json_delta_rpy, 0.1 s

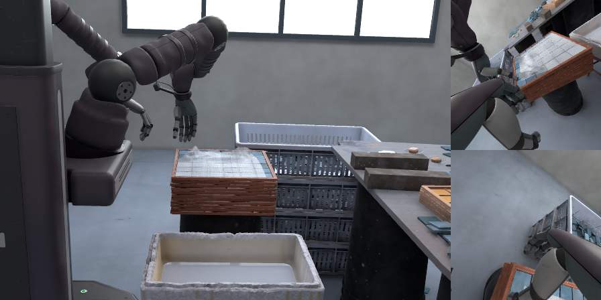R 634 -329 654, -33 7 -94, 92 -21 -34, 89, tips 15 -7 139, 21 98 141, 4 98 140, -12 98 136, -28 100 121. L 560 -170 667, 0 1 -100, -18 98 1, 50, tips 15 -10 139, 21 -75 140, 4 -74 140, -13 -75 136, -27 -78 121. Camera -1163 -422 1100, 96 -4 -26, -4 -100 3

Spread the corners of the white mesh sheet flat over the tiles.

{"right": {"position": {"x": -3.6, "y": -11.6, "z": 2.1}, "rotation": {"roll": -0.7, "pitch": -0.5, "yaw": -3.7}, "grip": 0.64, "thumb": {"thumb_x": -0.1, "thumb_y": -1.8, "thumb_z": 0.2}, "index": {"index_x": 0.0, "index_y": -3.5, "index_z": -0.1}, "middle": {"middle_x": 0.0, "middle_y": -2.9, "middle_z": 0.0}, "ring": {"ring_x": 0.0, "ring_y": -2.8, "ring_z": 0.0}, "little": {"little_x": 0.0, "little_y": -4.5, "little_z": -0.3}}, "left": {"position": {"x": 1.2, "y": -6.5, "z": 0.1}}}
